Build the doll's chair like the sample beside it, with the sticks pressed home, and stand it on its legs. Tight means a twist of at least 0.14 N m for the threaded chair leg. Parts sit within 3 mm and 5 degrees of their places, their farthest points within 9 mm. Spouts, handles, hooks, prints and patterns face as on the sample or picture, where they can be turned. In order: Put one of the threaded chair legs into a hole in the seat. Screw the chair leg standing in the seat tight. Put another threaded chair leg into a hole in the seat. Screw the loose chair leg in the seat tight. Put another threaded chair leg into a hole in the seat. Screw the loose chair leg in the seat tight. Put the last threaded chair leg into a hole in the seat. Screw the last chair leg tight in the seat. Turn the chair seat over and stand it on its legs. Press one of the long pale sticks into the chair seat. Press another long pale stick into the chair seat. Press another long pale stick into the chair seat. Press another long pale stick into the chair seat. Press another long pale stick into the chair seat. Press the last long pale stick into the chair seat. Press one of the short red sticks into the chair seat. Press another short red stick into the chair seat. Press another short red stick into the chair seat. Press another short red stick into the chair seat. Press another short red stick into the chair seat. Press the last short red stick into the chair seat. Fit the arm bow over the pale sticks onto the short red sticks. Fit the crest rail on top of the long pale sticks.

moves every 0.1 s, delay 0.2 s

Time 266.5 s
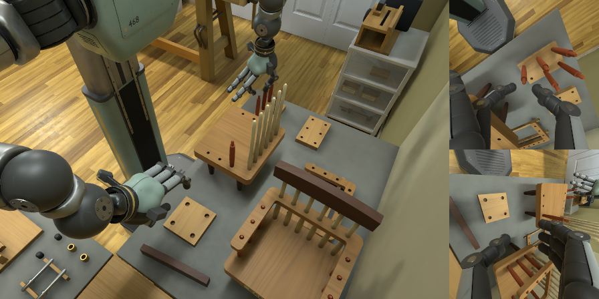C552 R479642332534576555541435565046t500468645i523532646m500532646r477531646e383576315 L536670447500600500593500536025t500522645i523399631m500479646r477399631e562560505

L500518501e503519497
L499518501t500498500i500498498m500501500r500498498e503522499
L499514501t500494500m500504500e502518500
L500509501
Lt500494500i500498498m500504500r500498498
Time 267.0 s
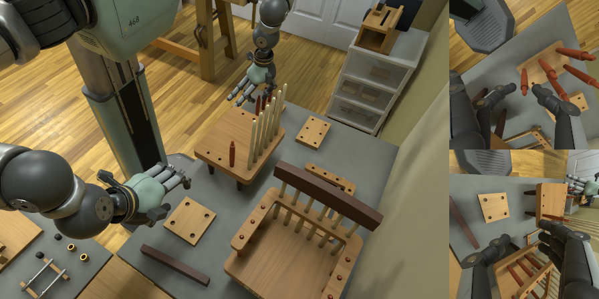C552 R479642332534576555541435565046t500468645i523532646m500532646r477531646e383576315 L536679447500600500593500536024t500521645i523399631m500480646r477399631e564568503

Lt500494500m500504500
Lt500495500m500504500
Lt500494500m500504500
Lt500497499m500503499
L500497502t500493496i500500499m500512495r500500499
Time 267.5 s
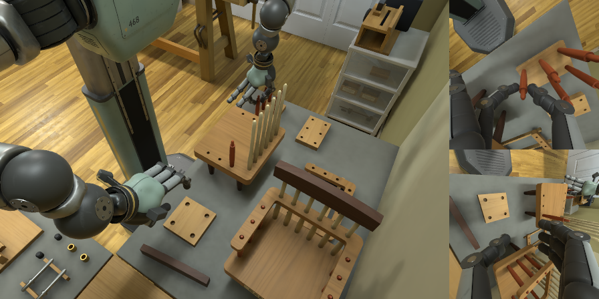C552 R479642332534576555541435565046t500468645i523532646m500532646r477531646e383576315 L536680447500600500593500536011t500514645i523400631m500485647r477400631e564571503

L499492502t500488494i500503502m500520491r500503502
L499482501t500486493i500506504m500522489r500506504
L500473500i500505504m500522490r500505504
L500465501i500503502r500503502
L499458501i500501501r500501501e495473510
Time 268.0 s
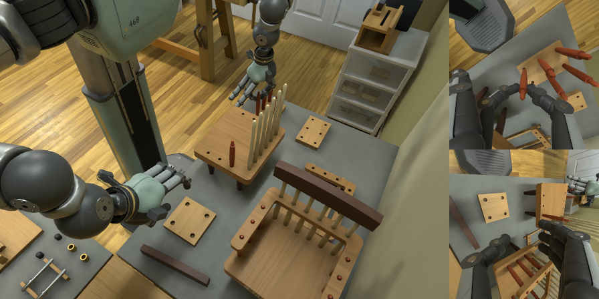C552 R480642332534576555541435565046t500468645i523532646m500532646r477531646e383576315 L536675447500600500593500536008t500512644i523408638m500486646r477408638e564569504

L499454501500499501500i500501501r500501501e492469509
L499454499i500502501r500502501
L496457494500498500500
L493463487500496500500e492471490
L487475472500493500500e493470468
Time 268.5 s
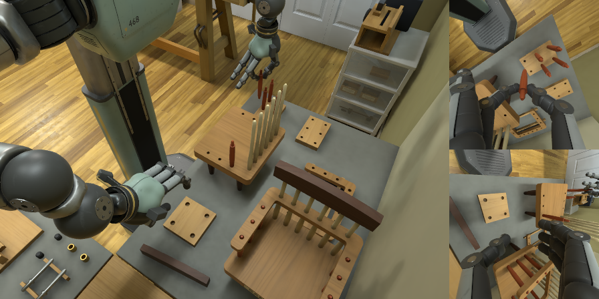C552 R479642332534576555541435565046t500468645i523532646m500532646r477531646e383576315 L536654446500600499593500537008t500512644i523411640m500486646r477411640e560554510

L481486458500490500500e495479450
L477494449500487500500e495490440
L475497445500485500500e493496438
L474498445499485501500e489500439
L473499444499485500500e485502440
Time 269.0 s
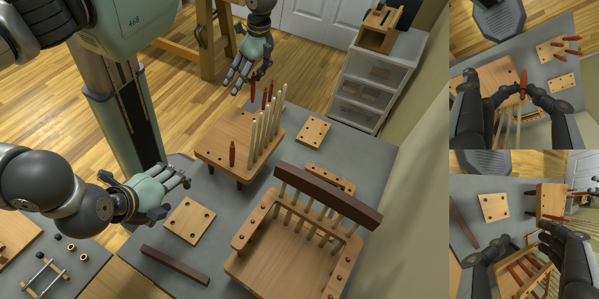C552 R479642331534576555541435565046t500468645i523532646m500532646r477531646e383576315 L527642425500600500585500553008t500512644i523417643m500486646r477417643e557542491

L473499444499485500500e481504442
L474498445499486500500e478505446
L476498447498486500500e476505452
L478499453498487500500
L483499465499491500500
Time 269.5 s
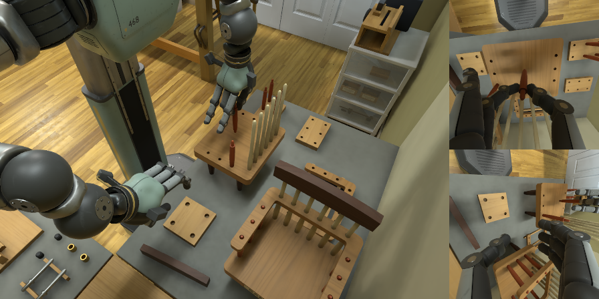C552 R479642331534576555541435565046t500468645i523532646m500532646r477531646e383576315 L513641394500600500566500575008t500512644i523417643m500486646r477417643e547543458

L489498479499494500500
L495499491
hold
hold
hold
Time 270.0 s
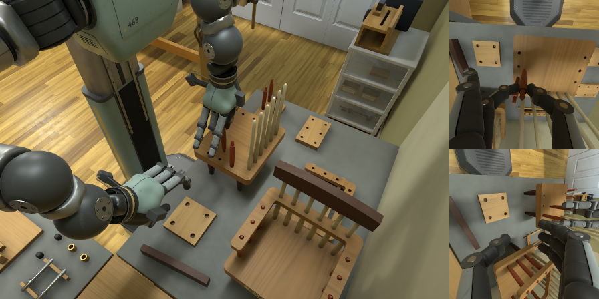C552 R479642331534576555541435565046t500468645i523532646m500532646r477531646e383576315 L507641379500600499556501583008t500512644i523417643m500486646r477417643e538545443

L496500498
L493502495
L491503494
L493503495
L496505498
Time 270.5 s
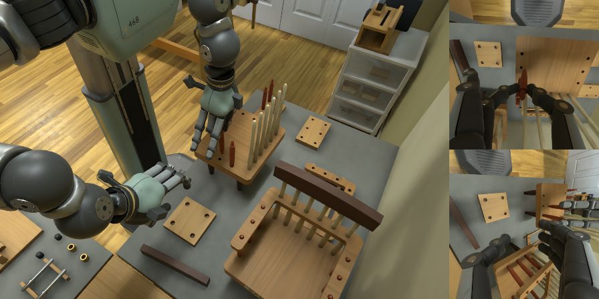C552 R479642332534576555541435565046t500468645i523532646m500532646r477531646e383576315 L506642378500600499556501583008t500512644i523417643m500486646r477417643e537546441

L498509501
L500511502
L500510502
L500505501
L500501501
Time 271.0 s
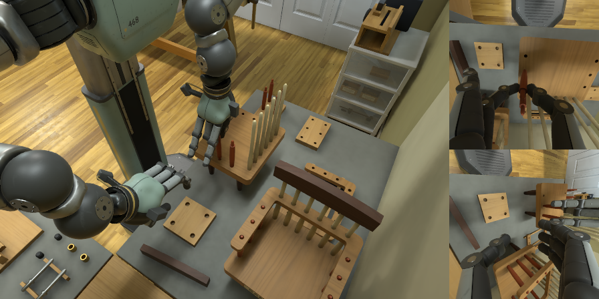C552 R479642332534576555541435565046t500468645i523532646m500532646r477531646e383576315 L504646376500600499556501583008t500512644i523417643m500486646r477417643e536549439

hold
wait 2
L499500502t500490496i500496497m500517493r500496497
L499501502t500497499i500498499m500506498r500498499
L500503502t500501500i500499500m500499500r500499500
L500504501
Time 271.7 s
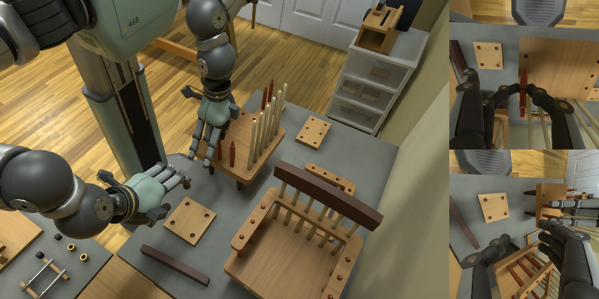C552 R479642332534576555541435565046t500468645i523532646m500532646r477531646e383576315 L504648376500600498556501583008t500512644i523417644m500486646r477417644e537550438

L500506501t500501500
L499509502m500500499
L499514502501500500500t500504500i500497498m500497500r500497498e496507493
L498519503t500509500i500492495m500493500r500492495e496509492
L497523504t500509500i500489493r500489493
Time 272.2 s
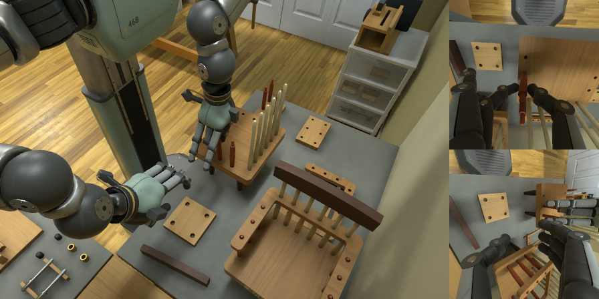C552 R479642332534576555541435565046t500468645i523532646m500532646r477531646e383576315 L504651376500600499556501583012t500514645i523416643m500484646r477416643e537552438

L497527505t500506500i500491493m500497500r500491493
L497524504500500500500
L498521503i500496497r500496497
L499516502i500489491r500489491
L499513503
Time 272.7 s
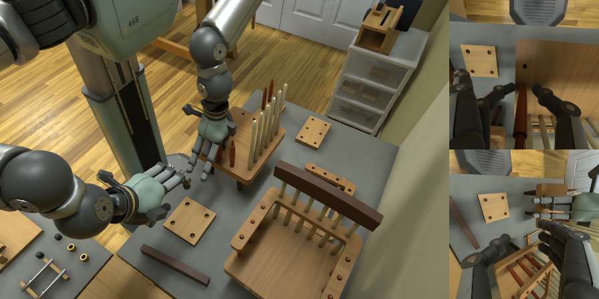C552 R479642332534576555541435565046t500468645i523532646m500532646r477531646e383576315 L503664377500600500556500583026t500523645i523408638m500478646r477408638e536559434

L501515503i500493494r500493494
L501516503
L501517503
hold
hold
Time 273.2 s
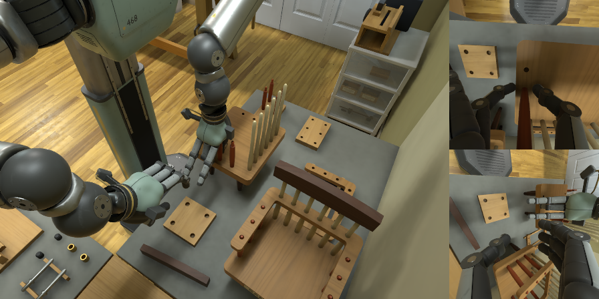C552 R479641332534576555540435565046t500468645i523532646m500532646r477531646e384576314 L502666377501600499556501583027t500523645i523398630m500478646r477398630e536561433

L501512505
L501507505
L501496504
L500481503501500501500e499487503
L500463502e498476506
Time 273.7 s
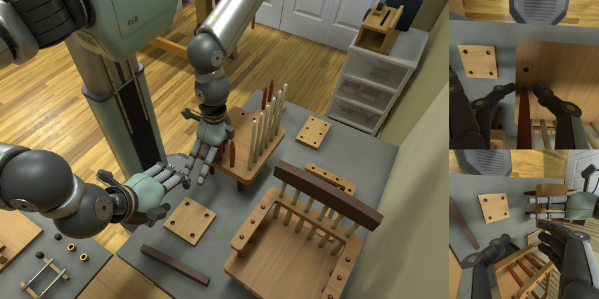C552 R479642332534576555541435565046t500468645i523532646m500532646r477531646e384576314 L502666377501600499556500583027t500523645i523398629m500478646r477397629e536561434

L498450502e497469509
L498445503
L500446503
L501451503e490464512
L503459506500501500500e490464514
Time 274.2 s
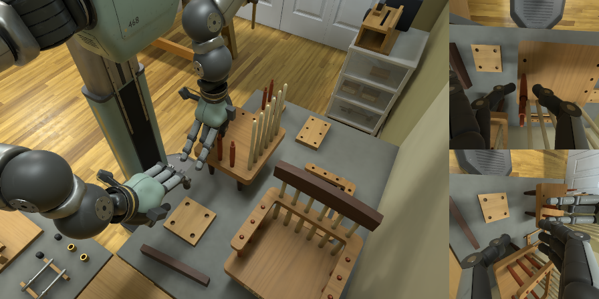C552 R479642332534576555541435565046t500468645i523532646m500532646r477531646e383576315 L502649377500600500556500583027t500523645i523398629m500478646r477397629e536548438

L509476518500503500500e503478519
L515494531501506500500
L522512543501508500500
L526523551500509501500
L526528553500509501500e530512539
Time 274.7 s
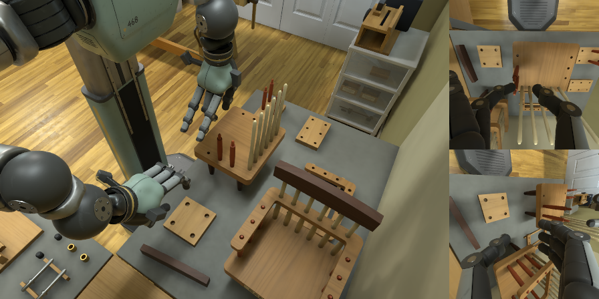C552 R479642331534576555541435565046t500468645i523532646m500532646r477531646e383576315 L506630385501600500560500580027t500523645i523398629m500478646r477397629e537534449

L526529554500509500500e526511540
L525527552500510500500e523513540
L526527553501510500500e524520544
L526528553501510499500e522523546
L527528553500510499500e517522548
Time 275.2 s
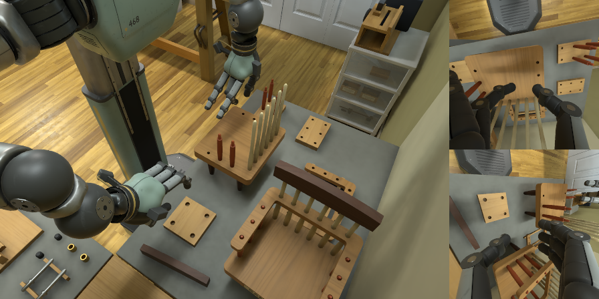C552 R480641332534576555541435565046t500468645i523532646m500532646r477531646e383576315 L520644413500600499573501568027t500523645i523397629m500478646r477397629e552541472

L527528553500509500500e512520551
L526527553500509500500e507520552
L525527552500509500500e504525555
L523524547500509500500e500526552
L517518536501507499500e499524540
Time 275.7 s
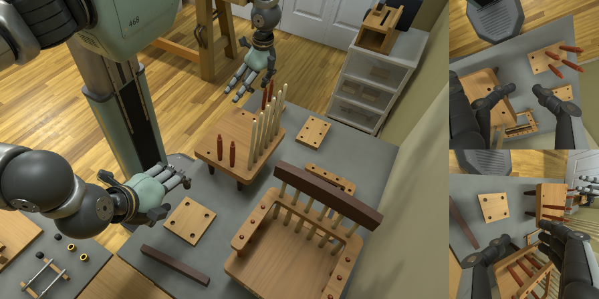C552 R480642332534576555541435565046t500468645i523532646m500532646r477531646e383576315 L535660441500600500585500553027t500523645i523397629m500478646r477397629e560552501

L511512523501504499500e499521527
L505506511
hold
hold
hold
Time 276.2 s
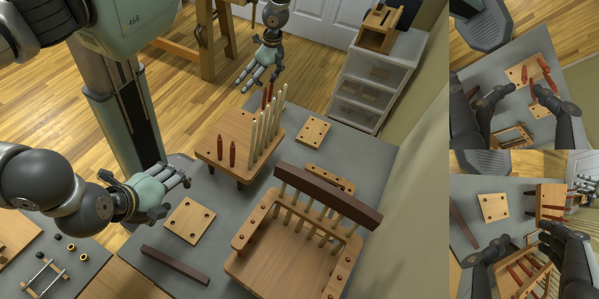C552 R480641332534576555541435565046t500468645i523532646m500532646r477531646e383576315 L543669458500600500590500544027t500523645i523397629m500478646r477397629e560564520

hold
hold
L500503501
L500507501
L500512501
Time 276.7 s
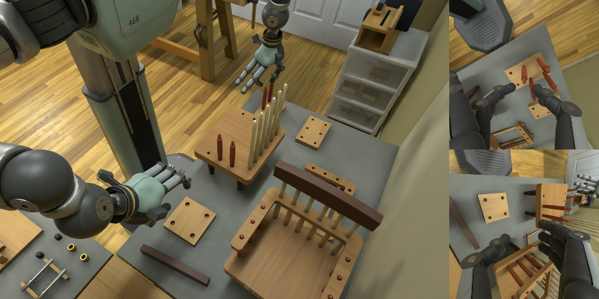C552 R479642332534576555541435565046t500468645i523532646m500532646r477531646e383576315 L543669457500600500590500544027t500523645i523397629m500478646r477397629e560564520

L500517501499501500500
L500519501
L500518501t500499500
L500514501500500500500t500495500m500504500e502512497
L500509501e501510498
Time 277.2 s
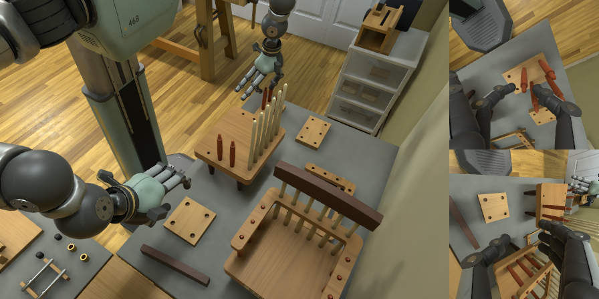C552 R479642332534576555541435565046t500468645i523532646m500532646r477531646e383576315 L543676457500600500590500544027t500523645i523397629m500478646r477397629e561568519

Lt500495500m500504500
L499500500t500495500m500504500
Lt500496500m500504500
Lt500496500m500504500
Lt500496500m500504500
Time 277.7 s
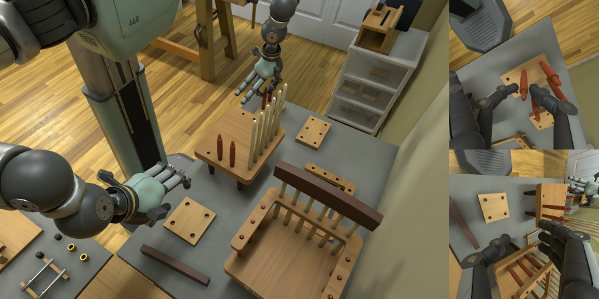C552 R479642332534576555541435565046t500468645i523532646m500532646r477531646e383576315 L543681457500600500590500544017t500517645i523397629m500483646r477397629e561572518

Lt500498500m500501500
Lt500496498i500501501m500507497r500501501
Lt500491496i500504503m500516493r500504503
Lt500486494i500507506m500522490r500507506
Lt500487494i500506505m500520491r500506505
Lt500486494i500506505m500520491r500506505
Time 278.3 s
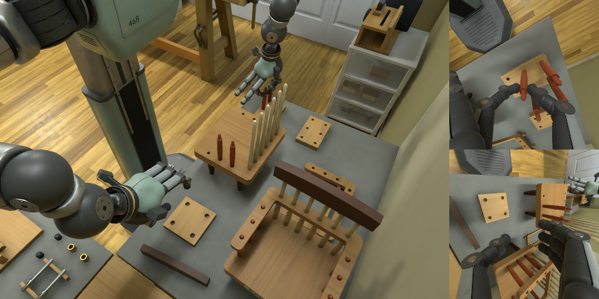C552 R479642332534576555541435565046t500468645i523532646m500532646r477531646e383576315 L543681457500600500590500544009t500514644i523399631m500487646r477399631e561572518

Li500506505r500506505
L499498501i500506504r500506504
L499495501
L500488501i500504502r500504502
L500479501i500505503r500505503
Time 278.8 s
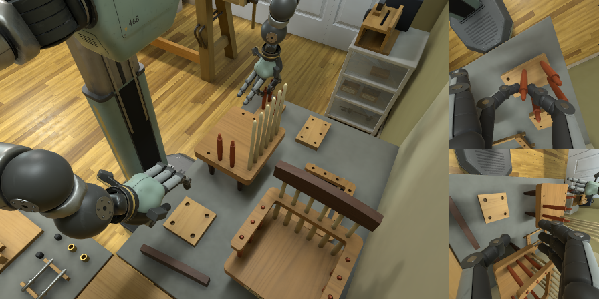C552 R479642332534576555541435565046t500468645i523532646m500532646r477531646e383576315 L543680457500600500590500544008t500513644i523409638m500487646r477409638e561572518

L499469501i500506503r500506503
L499461500
L499456500i500504502r500504502e494476507
L499454501i500504502r500505502e492473507
L498455498
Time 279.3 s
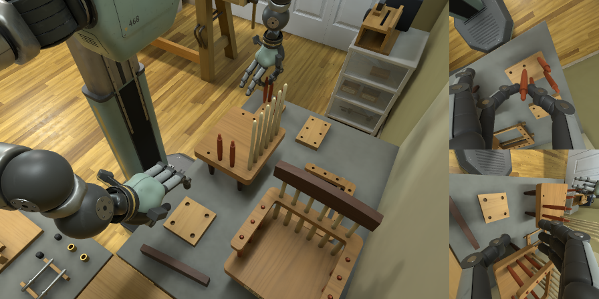C552 R480642332534576555541435565046t500468645i523532646m500532646r477531646e383576315 L543667457500600499590500543008t500513644i523417643m500487646r477417643e560565522

L495459493500498501500e493472497
L489469483500496501500i500503501r500502501e496469481
L481480470500494500500e501473462
L473489458500492500500
L469495452500490501500
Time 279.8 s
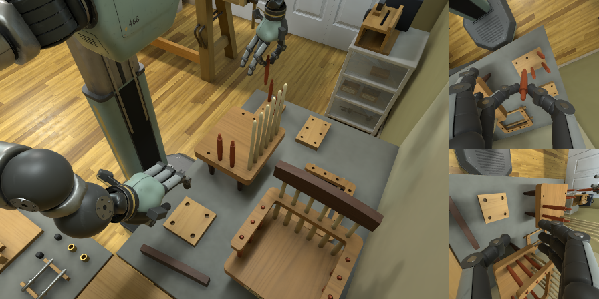C552 R480641332534576555541435565046t500468645i523532646m500532646r477531646e383576315 L541645453500600499589501546008t500513644i523421645m500487646r477422645e556550521

L467498449499489501500
L466499448499489500500e496494434
L466499449499489500500e490495435
L467499450499489501500e486498440
L467499450499489501500e483501443
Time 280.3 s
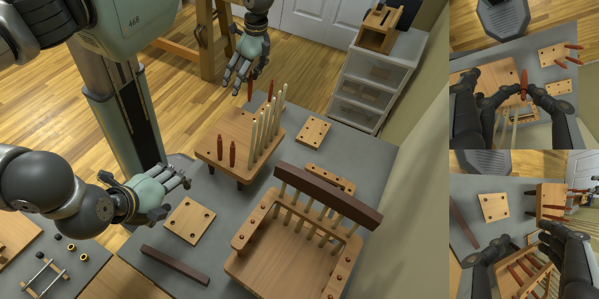C552 R480642331534576555541435565046t500468645i523532646m500532646r477531646e383576315 L527642430500600499580501560008t500513644i523423645m500487646r477422645e557543487

L467499450498489500500e479503445
L467499450498489500500e476504448
L469498453499490500500e475505454
L476498463499492500500e478506464
L483499475499494500500e484504476
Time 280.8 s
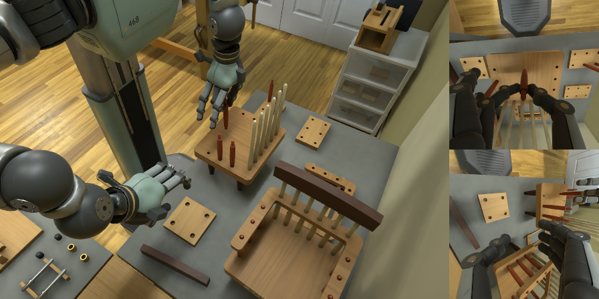C552 R479642332534576555541435565046t500468645i523532646m500532646r477531646e383576315 L507642398499600498564502577008t500513644i523423645m500487646r477423645e546543455

L491499488e491502487
L497499497499499500500e496501495
hold
hold
hold
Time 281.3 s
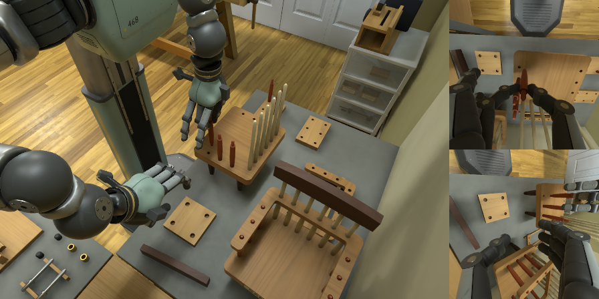C552 R479642332534576555541435565046t500468645i523532646m500532646r477531646e383576315 L499641385499600498556502583008t500513644i523423645m500487646r477423645e539544444

L496500498
L494502495
L493503495
L494503495
L496505498
